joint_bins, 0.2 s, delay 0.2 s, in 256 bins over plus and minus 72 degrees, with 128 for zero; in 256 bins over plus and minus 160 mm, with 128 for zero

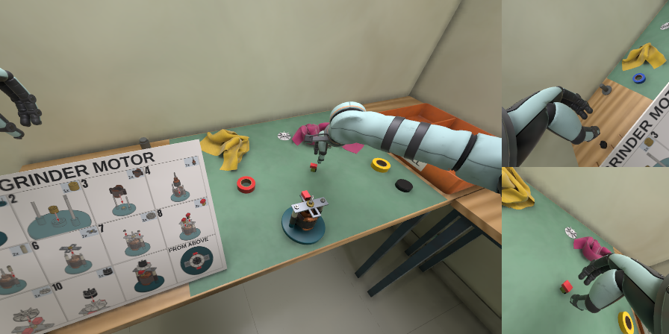R joints 83 63 -74 86 79 -74 86, 650 -278 85, -1 0 -100, 97 -25 -1, 27, tips 13 20 104, 21 59 105, 5 59 105. L joints 127 97 -89 116 118 -94 82, 484 307 327, 0 0 -100, -99 -12 0, 23, tips 13 -22 104, 20 -57 105, 5 -57 106. Torso joints 200. Base. Camera 176 -9 505, 72 -8 -69, -10 -99 2

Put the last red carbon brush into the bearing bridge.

129 124 127 123 128 123 137 87 128 128 128 128 128 128 128 128 128 128 128 128 128 128 128 128 72 128 128 128 128 128 128 128 128 128 128 128 128 128
